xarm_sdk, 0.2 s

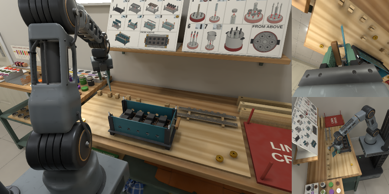R 511 188 232, 16 13 -98, 67 -75 1, 31. Base. Camera -120 -298 560, 79 32 -52, 36 -93 -3
arm.set_servo_cartesian([510.6, 188.2, 231.9, 179.3, -12.0, 41.9])
arm.set_gripper_position(283)
base.move(0.0, 0.0, 0.0)

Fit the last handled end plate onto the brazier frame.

arm.set_servo_cartesian([488.8, 165.0, 242.9, 179.7, -12.2, 32.0])
arm.set_gripper_position(184)
